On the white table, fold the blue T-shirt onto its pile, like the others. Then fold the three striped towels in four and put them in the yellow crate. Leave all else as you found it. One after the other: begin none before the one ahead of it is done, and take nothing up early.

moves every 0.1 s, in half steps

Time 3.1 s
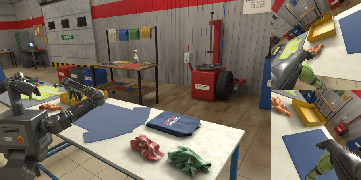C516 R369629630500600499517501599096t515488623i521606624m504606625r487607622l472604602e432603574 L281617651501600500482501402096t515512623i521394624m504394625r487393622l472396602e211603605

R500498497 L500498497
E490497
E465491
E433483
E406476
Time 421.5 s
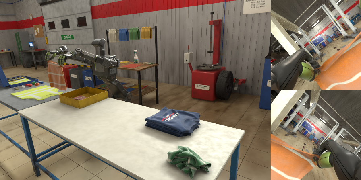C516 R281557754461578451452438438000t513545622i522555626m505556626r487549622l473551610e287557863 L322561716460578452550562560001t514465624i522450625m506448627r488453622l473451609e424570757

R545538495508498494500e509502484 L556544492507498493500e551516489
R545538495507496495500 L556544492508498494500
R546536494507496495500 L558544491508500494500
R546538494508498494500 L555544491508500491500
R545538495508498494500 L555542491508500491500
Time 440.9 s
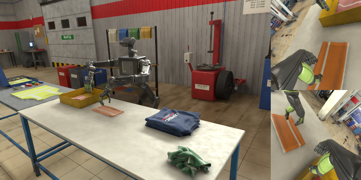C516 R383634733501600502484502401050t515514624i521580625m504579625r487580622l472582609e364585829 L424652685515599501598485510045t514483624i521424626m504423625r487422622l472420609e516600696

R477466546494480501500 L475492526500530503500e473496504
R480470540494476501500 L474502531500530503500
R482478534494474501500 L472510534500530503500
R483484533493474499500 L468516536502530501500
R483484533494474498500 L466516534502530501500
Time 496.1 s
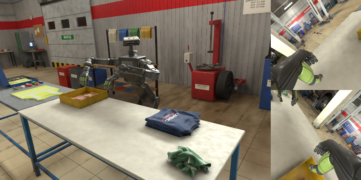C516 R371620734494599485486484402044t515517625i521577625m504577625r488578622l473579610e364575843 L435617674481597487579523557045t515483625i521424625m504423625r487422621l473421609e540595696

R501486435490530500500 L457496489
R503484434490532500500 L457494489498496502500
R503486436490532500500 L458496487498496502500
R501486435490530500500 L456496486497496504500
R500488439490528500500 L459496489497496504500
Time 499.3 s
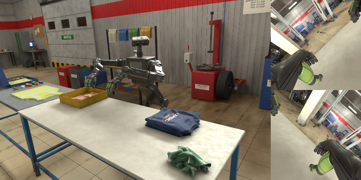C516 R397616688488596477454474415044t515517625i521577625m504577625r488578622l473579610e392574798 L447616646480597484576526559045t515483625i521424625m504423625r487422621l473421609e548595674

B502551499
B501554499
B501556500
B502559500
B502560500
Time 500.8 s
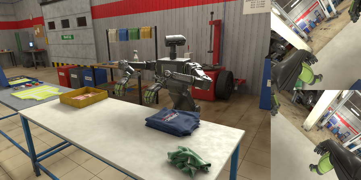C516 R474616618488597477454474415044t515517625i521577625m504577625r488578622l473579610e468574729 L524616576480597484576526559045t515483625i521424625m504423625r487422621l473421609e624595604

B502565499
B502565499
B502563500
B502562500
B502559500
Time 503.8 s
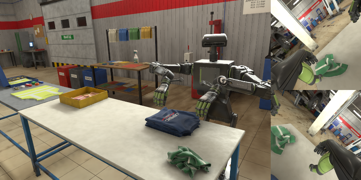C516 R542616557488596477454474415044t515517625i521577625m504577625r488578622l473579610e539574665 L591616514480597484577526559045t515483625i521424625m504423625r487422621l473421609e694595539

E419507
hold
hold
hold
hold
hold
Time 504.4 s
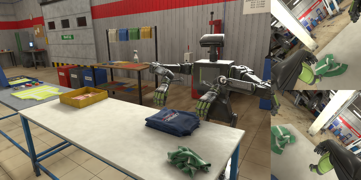C516 R542616557488596477454474415044t515517625i521577625m504577625r488578622l473579610e539574665 L591616514480597484577526559045t515483625i521424625m504423625r487422621l473421609e694595539

hold
hold
R521504479504492499500t500501500i500499500m500499500r500498500l500498500 L503502490500510497500t500497499i500501500r500502500l500501500
R542508453506484498500 L503506478504518495500t500492499i500503500m500501500
R552512440508482497500m500499500 L505508471505520494500t500497500i500501500m500501500l500501500
R551512441508482497500 L505508471504522492500t500493500i500503500m500502500l500501500
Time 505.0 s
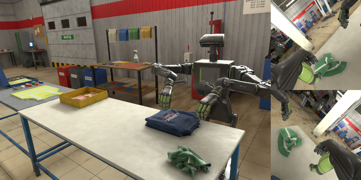C516 R551619547492598481463479409043t515518625i521576625m504576625r488576622l473578610e542575656 L592618509482598489585521549039t515478624i521425625m504424625r487424622l473422609e695595539

R550510444506482498500e534502436 L505506474502522493500t500504500i500499500
R550510447506482498500e536504439 L505506476502522493500
R548510448506480498500e539510440 L505506476502520493500
R547510449506482498500e544512439 L502506476504520495500
R528504468504490499500 L502504486
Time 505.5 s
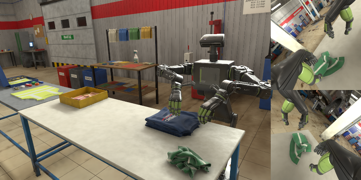C516 R564622532497599487479486403043t515518625i521576625m504576625r488576622l473578610e553576639 L593620502486599496594515532042t515482624i521425625m504425625r487424622l473422609e691594539

L502498499502504499500
R499496506
hold
hold
hold
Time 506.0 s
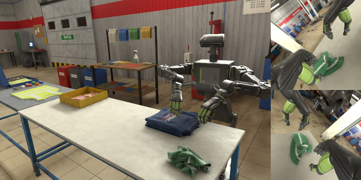C516 R564622532497599487479486403043t515518625i521576625m504576625r488576622l473578610e554576638 L593620502486599496594514532042t515482624i521425625m504425625r487424622l473422609e690594540

L500500500
L500500500499500498500
hold
hold
B500501499
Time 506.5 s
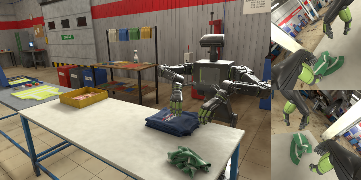C516 R564622532497599487479486403043t515518625i521576625m504576625r488576622l473578610e554576638 L593621502487599496594513532042t515482624i521425625m504425625r487424622l473422609e690594540

B501509495
B504522488
L506500498 B506534482
B507540479
B506537481
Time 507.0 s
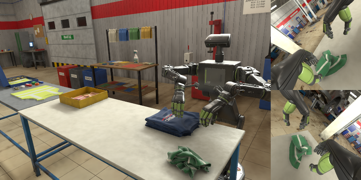C516 R567622525496599487473486405043t515518625i521576625m504576625r488576622l473578610e561577633 L594621494487599497596514526042t515482624i521425625m504425625r487424622l473422609e692594528

B504525487
hold
hold
hold
hold
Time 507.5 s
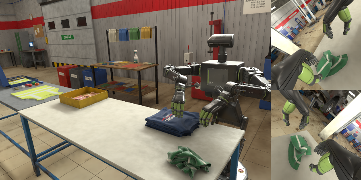C516 R565622526496599486471486405042t515518625i521576625m504576625r488576622l473578610e564576632 L592620494487599496596513524042t515482624i521425625m504425625r487424622l473422609e693594523

hold
hold
hold
hold
hold
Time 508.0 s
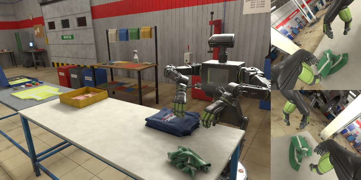C516 R567622524496599487472486405042t515518625i521576625m504576625r488576622l473578610e565576631 L594621492487599497596514525042t515482624i521425625m504425625r487424622l473422609e693594523

hold
R503500503 L501500501
R503508500e503512495 L503508500e496510501
R501522501e502526496 L501522501e496524501
R500538503e501538499 L501538504e496536501
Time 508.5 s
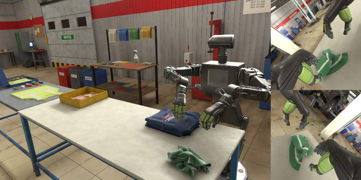C516 R567626524496599487472486405042t515518625i521576625m504576625r488576622l473578610e565579631 L594625492487599497596514525042t515482624i521425625m504425625r487424622l473422609e693597523

R500542506e501542499 L500540506e496540501
R500540506e501544499 L500540503e496542501
R501536504e503544497 L500538503e496542501
R500540503e502546496 L501542504e496544501
R500532503e502538496 L500532503e496536501
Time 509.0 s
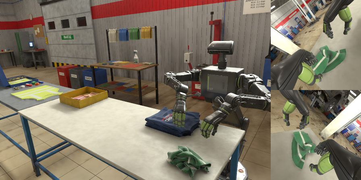C516 R567638524496599487472486405042t515518625i521576625m504576625r488576622l473578610e564591631 L594637492487599497596513525042t515482624i521425625m504425625r487424622l473422609e693608523

R500532503e503536497 L500530503e496534501
R500534503e503540497 L500532503e496538501
R500536503e503542497 L501536504e496540501
R500528503e503536497 L500528503e496536501
R503516503e503526497 L500516503e494524500
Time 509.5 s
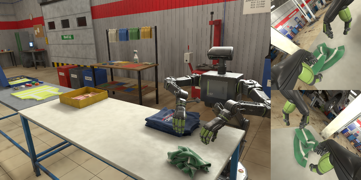C516 R567647524496599487472486405042t515518625i521576625m504576625r488576622l473578610e565601631 L594646492487599497596513525042t515482624i521425625m504425625r487424622l473422609e693618523

R503502503
hold
hold
hold
R500502503 L500502503
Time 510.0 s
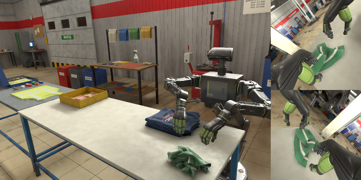C516 R567647524496599487472486405042t515518625i521576625m504576625r488576622l473578610e565602631 L594646492487599497596514525042t515482624i521425625m504425625r487424622l473422609e693619523

R497512500 L499516501
R496526498503498500500 L499534501500502497500
R495532497504498499500 L497542503502502496500
R495532497503498497500 L496542501502502496500
R497532497501498499500 L496542501500502497500
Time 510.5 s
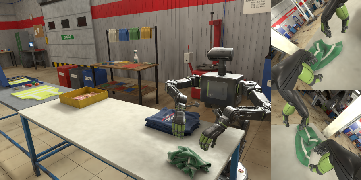C516 R566655522497599489473489404042t515518625i521576625m504576625r488576622l473578610e566606629 L593656492490599498597511523042t515482624i521425625m504425625r487424622l473422609e692623523

R497532497503498500500 L497542503499504496500
R495532497503498500500 L497542503500502494500
R496530498501496499500 L496540501502502496500
R497528500501498499500 L493532501
R499522501 L490520501
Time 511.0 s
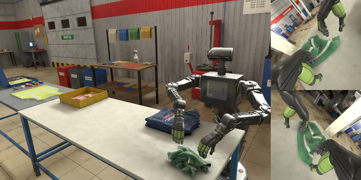C516 R565664521498600492475491404042t515518625i521576625m504576625r488576622l473578610e567611626 L592667491493600499597507522042t515482624i521425625m504425625r487424622l473422609e689627525

R503520503 L490516501
R501520504 L490514501
R500516503 L485508498
R500510503e503504497 L479502497
R500508503e503502497 L477498499
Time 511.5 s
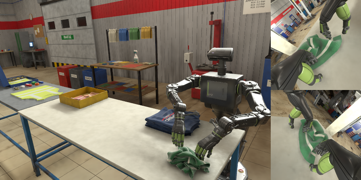C516 R565669521498600492475491404042t515518625i521576625m504576625r488576622l473578610e568614626 L587670490493600499597507522042t515482624i521425625m504425625r487424621l473422609e684629526

R500508503e503502500 L477498499
R500506503 L477496499
R500506503 L479496497
L489498499
hold
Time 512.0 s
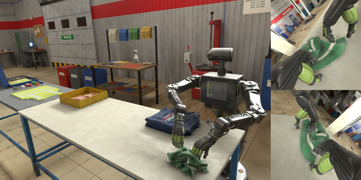C516 R565671521498600492475491404042t515518625i521576625m504576625r488576622l473578610e568614626 L583670489493600499597507522042t515482624i521425625m504425625r487424621l473422609e677628528

hold
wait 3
L501496504
hold
hold
hold
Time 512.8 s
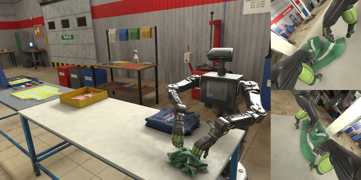C516 R565671521498600492475491404042t515518625i521576625m504576625r488576622l473578610e568614626 L583670490493600499597507522042t515482624i521425625m504425625r487424621l473422609e677628528

R500504506 L500502503
R500512506 L500508503
R500518503 L500510503
R501516501 L500510503
R501508501
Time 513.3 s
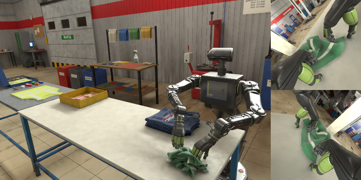C516 R565673522498600491475491404042t514518625i521576625m504576625r488576622l473578610e568616626 L583672490492600499597508522042t515482624i521425625m504425625r487424621l473422609e677629529

Rt501500500 Lt500499501
Lm500499501
hold
Rt501505500i500495500m500495500r500494500l500497500 Lt500495500i500505500m500504500r500505500l500505500
R500508500 L497508503499500501500m500505500
R499508499499500501500i500495500m500495500r500494500l500497500 L496508501t500494500i500505500m500505500r500505500l500505500
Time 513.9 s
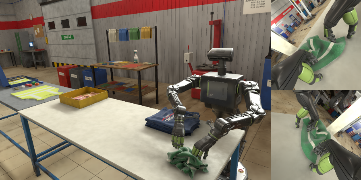C516 R565674522498600492475492404038t515519625i521572625m504572625r488572622l473575610e568616625 L583671490492600498597508522038t515481625i521428625m504428625r487428621l472426609e676629529

R499508496496500501500t500505500i500495500m500495500r500494500l500496500 L493508501500500503500i500505500m500505500r500505500l500505500
R498508494496500501500t500505500i500495500m500495500r500494500 L493510501500500503500t500494500i500505500m500505500r500505500l500505500
R498508494496500501500t500506500i500495500m500495500r500494500l500496500 L493510501498500504500t500494500i500505500m500505500r500505500l500505500
R498508494494500502500t500506500i500495500m500495500r500494500l500495500 L494510500t500493500i500505500m500505500r500505500l500505500
R499508496494500502500t501507500i500495500m500495500r500494500l500495500 L494510500498500504500t500493499i500505500m500505500r500505500l500505500
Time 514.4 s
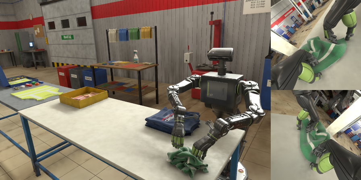C516 R565673520497599489475488404026t514523625i521564625m504564625r488562622l472569610e569617625 L581671489490599498597510522026t515477625i521436625m504436625r487435621l472434609e675629529

R499508496494500502500t501507500i500495500m500495500r500494500l500494500 L494510500500500506500t500492499i500505500m500505500r500505500l500505500
R499510496494500502500t501507500i500495500m500495500r500494499l500494500 L496510501500500506500t500493500i500505500m500505500r500505500l500505500
R499510496493500501500t500507500i500495500m500495500r500494499l500494500 L496510501498500507500i500505500m500505500r500505500l500505500
R499510496491500502500t500507500i500494500m500495500r500495500l500494500 L496510501498500507500t501494500i500505500m500505500r500505500l500505500e508506500
R497510497490500504500t500507500i500494500m500495500r500496500l500494500 L496510501498500510500t501493500i500506500m500506500r500505500l500505500
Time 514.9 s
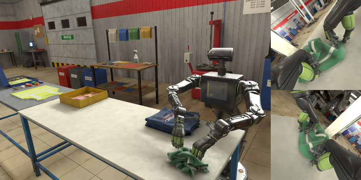C516 R564673518496598483475482405009t515532625i521556626m504556625r488553622l472560610e568617626 L579671489485599497596516522011t514469625i521443626m504444626r487443622l472442609e676630529

R497510497486500505500t500507500i500494500m500495500r500495500l500494499 L494512502497500511500t501493500i500506500m500506500r500505500l500506500
R499510499486500505500t500506500i500494499m500495500r500495500l500494499 L497512503498502513500t500493499i500507499m500506499r500505500l501506500
R499510499487498503500t500506499i500494498m500494499l500494500 L499512501498502510500t501492499i500507498m500506499r500505500l501506500
R500510497490498501500t500507499m500494499l500495500 L497512500498500507500t501492499i500506498r500505500
Rt500506500 Lt501491498m500503499
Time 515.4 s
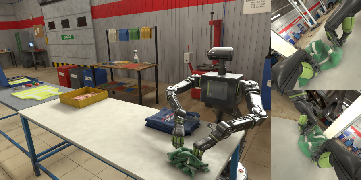C516 R564673517493596471476471407000t514541625i521550625m504549626r488547622l472550609e566620629 L578671489475597494594525521000t514463625i521450625m504450626r487451622l473451610e680633529

Lt503477491i498512495m501507496
Ri500498499m500499499 Lt505465483i497519492m501511494
Rt502515494i499491497m500495498 Lt505463480i498520490m502513493
Rt504530486i498482492m501490495 Li498520490m502511494
Rt505538480i497477489m501488494 Lm503510495
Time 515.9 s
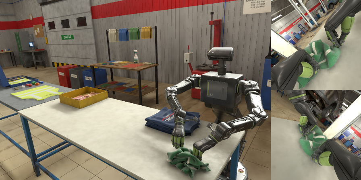C516 R564674517493595471477470408000t514547624i521552626m504548625r488547622l472549609e566620629 L578672488475597494594526521000t514455623i521452625m502452625r487453622l473451609e680633529

Rt506535481 Li497520490
Ri498476489 Lt507471483
Rm499489494
R503506503
hold
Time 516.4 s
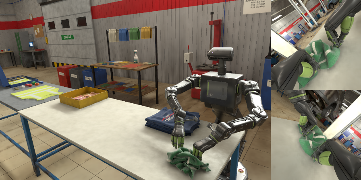C516 R564674517493595471477470408000t514549624i522552626m505547625r488547622l472549609e566620629 L578672488474596494594526521000t513453622i522452625m504453625r487453621l473451609e680633529

hold
R501500507503502500500t505532482m500490494 L504502504t506472484i497519490
R501494510504502499500t504518491i498488495m500499498r499507501l498507501 L507496505502500496500t504485492i498508496m500500498r499492501l498494501
R502488509506500498500t501489500i500509500m500516500r499521502l498517502 L510490505502500493500t502511502i501489501m499485501r499480502l497480501
R504482507506500498500t500473501i499522500m499528501r499530501l500524501 L510486505t502525503i501478501m500474501r498471502l499473500
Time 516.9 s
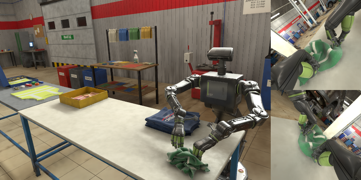C516 R564672518494596474476473407000t515546623i522557626m505555625r487561623l470561611e565619629 L579671489478597495595523521000t514456622i522445626m503445625r486439623l470438611e681632528

R504480507504500499500t500470502i499519500m499523502r501520499l502522499 L508482506502500496500t501530503i501477500m500475501r501481500l501482499
R504480510504500499500t500477501i499516499m499514500r501510498 L507478505502500496500i499482500m501485500r502492498l501491499
R501476510507500499500m499506500 L508476503500500494500i499492499m501493500r502496498l502494499
R501476510507500499500m500503499 L510476505500498494500
R502474509506500498500r500501500 L511474506502498493500
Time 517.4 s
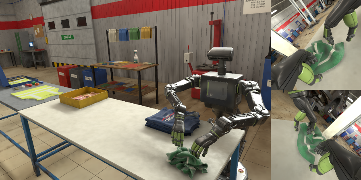C516 R564667520494598480475479405045t515517625i521577625m504576625r488577622l472579609e565615629 L581665489482598496596518522044t515483624i521424625m504423626r488423622l473421609e682629527

R502474509506500498500 L511474503502498493500
R501474510507500499500e503478495 L511474503500498494500e493492498
R501474510509500498500 L511474503500498494500e500484497
R502474509509500498500 L510474505500498494500e499478496
R502476509507500499500 L511474503500498494500e496480496
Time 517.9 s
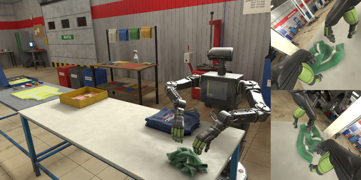C516 R565661522496599487475486404045t515517625i521577625m504577625r488577622l472579609e565609629 L584659490488599497596513524045t515483624i521424625m504423626r488423622l473421609e682625526

R502474509506500498500 L510476505502500493500e497482500
R501474510506500498500 L510476505503500495500
R501474510507500499500 L510474505502498493500
R501476510507500499500 L510476505500498494500
L507484505
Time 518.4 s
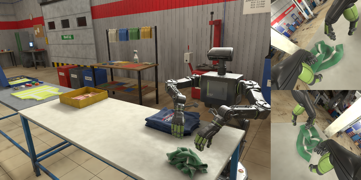C516 R565655524498600493475493403045t515517625i521577625m504577625r488577622l472579609e566605628 L587653490493600498597507525045t515483624i521424625m504423626r488423622l473420609e682620525

R501494504501500499500
hold
hold
R496512490501506501500 L501520504495502497500
R493526477504512504500 L502544506492504494500
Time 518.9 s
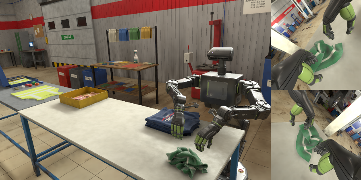C516 R565657522497600495472494404045t515517625i521577625m504577625r488577622l472579609e567606627 L587656490495600496597506524045t515483624i521423625m504423626r488423622l473420609e683620525

R494532473505514506500 L502556506492504494500
R494532476504514507500 L502552506490504495500
R497526487 L500538506
R499520499 L494522502
R498520504500500500500 L491514502
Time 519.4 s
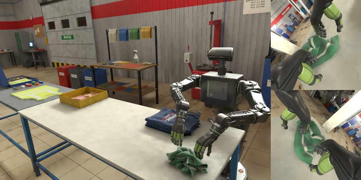C516 R563665518494600498465496406045t515517625i521577625m504577625r488577622l472579609e574610619 L587667490497600491598504522045t515483624i521423625m504423626r488423622l473420609e682626526

R500520503 L490512501
R501516501 L487508498
R501512504 L483502499
R501508504 L480498499
R498506504 L479496497497500500500
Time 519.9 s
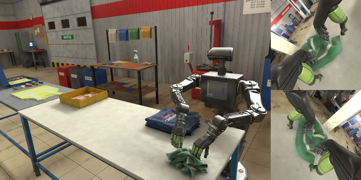C516 R564669518494600498465496406045t515517625i521577625m504577625r488577622l472579609e575612619 L583670489497600491598504522045t515483624i521423625m504423626r488423622l473420609e677626528

R500508503 L477496499
R500508503 L480498499
hold
hold
L501496501
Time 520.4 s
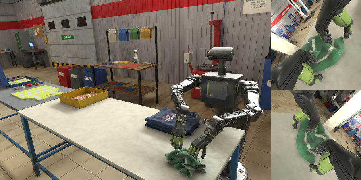C516 R563671517494600498465496406045t515517625i521577625m504577625r488577622l472579609e575613618 L579670489498600490598504521045t515483624i521423625m504423626r488423622l473420609e672625530

hold
hold
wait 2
R501506504 L501504504
R501514504 L501510504
R500516503 L500512503
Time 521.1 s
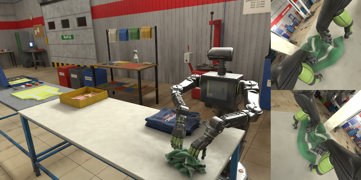C516 R563673518494600498465496406045t515517625i521577625m504577625r488577622l472579609e575614618 L579671488497600490598505521045t515483624i521424625m504423626r488423622l473420609e672626530

R501514501 L500510503
R503508503
L503506503
Lr499500500
Li499499500m499500500
Ri500499500
R500508503 Lt501500500
R500510503 Lm500499500
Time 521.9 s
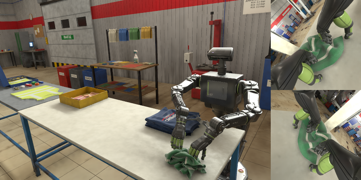C516 R563674518494600498465496406045t515517625i521577625m504577625r488577622l472579609e576616618 L579672489497599490598505521045t514483624i520423625m503423625r487423621l473420609e672627531

hold
Rt500500499 Lt501501500i501500501
Lr501500500
Lt502501500
Rt500505500i500494500m500495500r500494500l500494500 Lt501495500i500506500m500505500r500506500l500506500
R500508500t501502500i500498500m499500500l500495500 L499506501t500489500m500510500r500510500l500511500
R499508499t501514499i500493499m500497500l500496500 L496506501i500507499m500507500r500505500l500505500
